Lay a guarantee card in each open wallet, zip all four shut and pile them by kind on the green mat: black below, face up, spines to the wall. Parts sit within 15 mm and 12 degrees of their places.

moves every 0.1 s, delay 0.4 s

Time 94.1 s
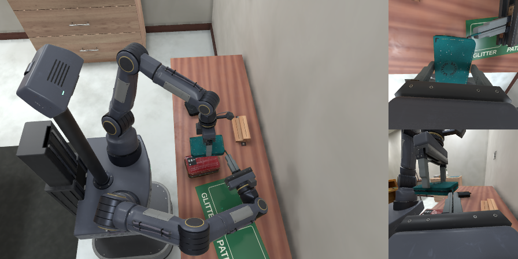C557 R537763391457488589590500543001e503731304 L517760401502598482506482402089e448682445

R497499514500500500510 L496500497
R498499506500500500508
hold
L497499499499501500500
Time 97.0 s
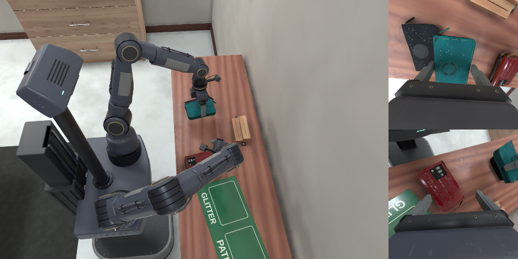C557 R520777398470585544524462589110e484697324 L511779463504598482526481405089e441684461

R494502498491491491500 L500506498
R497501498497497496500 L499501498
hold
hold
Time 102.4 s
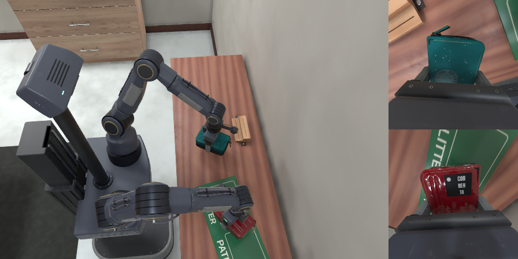C557 R543788330500600500576500565092e475692317 L525788417500600500454500411088e463688442

R502516497 L514498438500523499500
L514498438500523499500
R498498501500500499500 L514499438500523500500
L513502441499521500500
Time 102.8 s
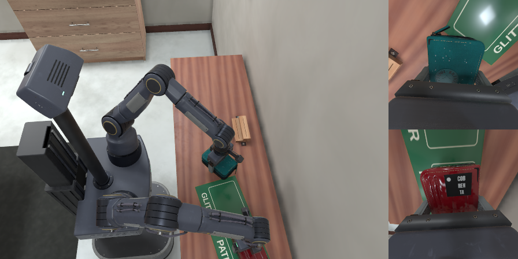C557 R554790307500600501595500531092e482698312 L531788390499600500428500431088e472695429

R499498501 L509512462499514499500
L504519484
L500515498
hold
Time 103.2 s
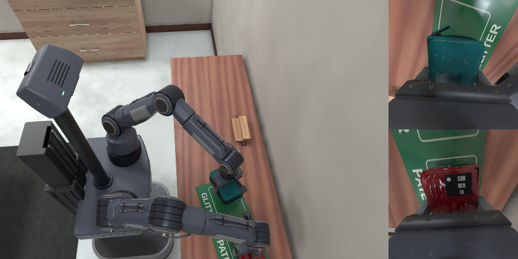C557 R554794306500600500596500529092e484700312 L537788364499600501409500459088e481705413

L499499501500500500500
hold
hold
hold
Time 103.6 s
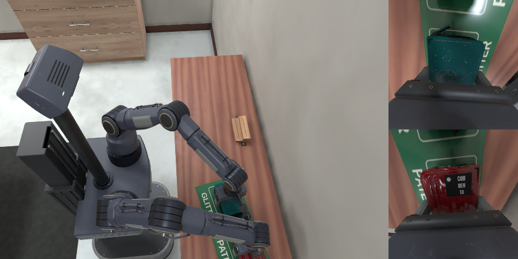C557 R555794306500600500596500529092e484700312 L539794354500600500404500471088e484713406

hold
R499498502 L498498502
L498498503
hold
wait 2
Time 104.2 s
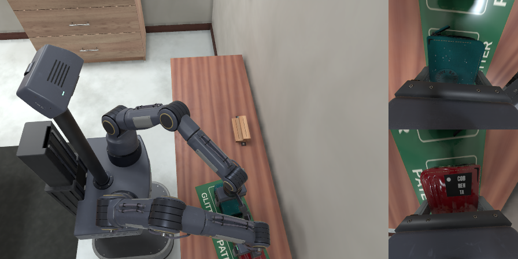C557 R554794306500600500596500529092e484700312 L539794354500600500404500471088e484713406

R498504502 L499505502
R498510503 L499511502
R498512503 L499513502
R499510502500500500510 L499510501500500500510
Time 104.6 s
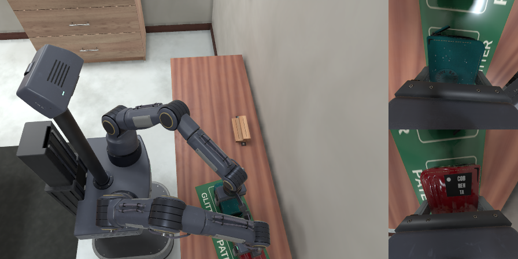C557 R555794306500600500596500529092e484700312 L539794354500600500404500471088e484713406

R498505501500500500507 L499506501500500500507
R499501501
hold
hold
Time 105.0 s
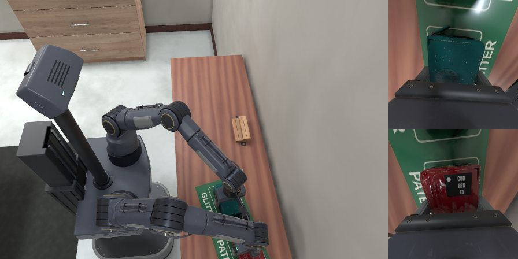C557 R554798307500600500596500529092e485701312 L539798354500600500404500471088e485714406

hold
hold
hold
R498488501 L499488501
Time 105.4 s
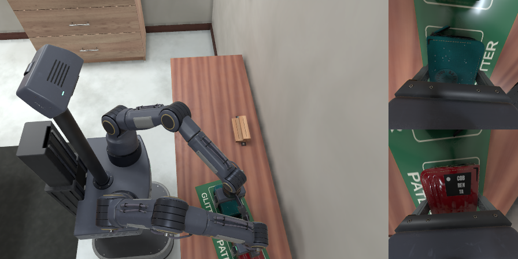C557 R554799307500600500596500529099e486702312 L539800354500600500404500471095e485715406

R498476501 L499476501
R499463501 L499463501
R498458500500500500511 L497458501500500500515
R491456500 L491456500
R482461499 L482460499
R471467497 L471467498
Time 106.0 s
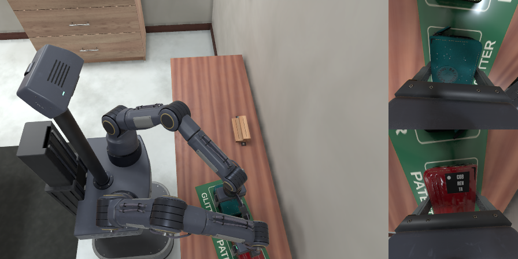C557 R554797307500600500596500529099e484700312 L539797355500600500404500471095e484713406

R464475497 L464475497
R466482498 L465482497
R472486498 L472485498
R484492499 L484492500
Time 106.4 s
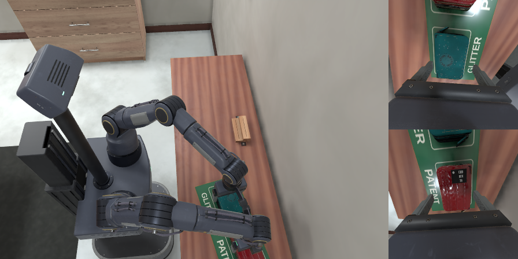C557 R552780307500600500596500529099e476694312 L537781354500600500404500471099e480707408

R494496500
hold
hold
hold
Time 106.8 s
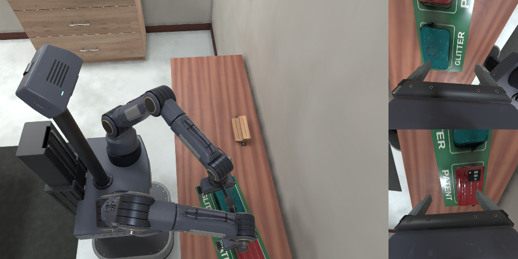C557 R538770306500600500596500529110e463687310 L523770353500600500404500471110e472698411

hold
hold
hold
hold
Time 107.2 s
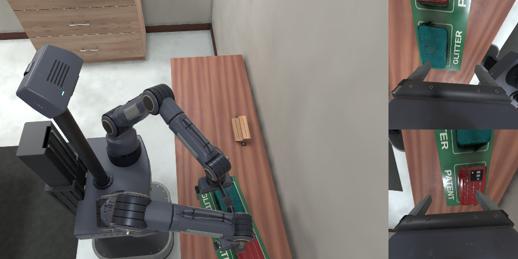C557 R537770306500600500596500529110e462686309 L522770353500600500404500471110e471697411

hold
hold
hold
hold
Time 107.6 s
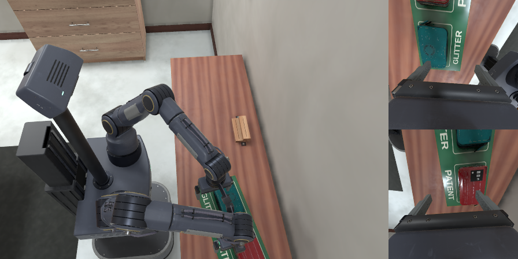C557 R537769306500600500596500529110e462686309 L522770353500600500404500471110e471697411

hold
hold
hold
hold
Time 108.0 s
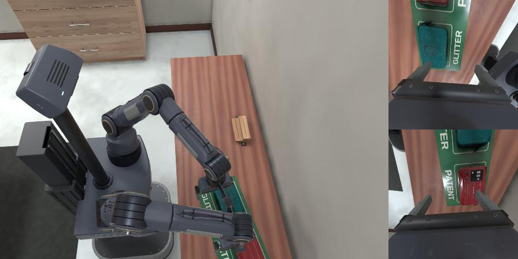C557 R537769306500600500596500529110e462686309 L522770353500600500404500471110e471697411

done
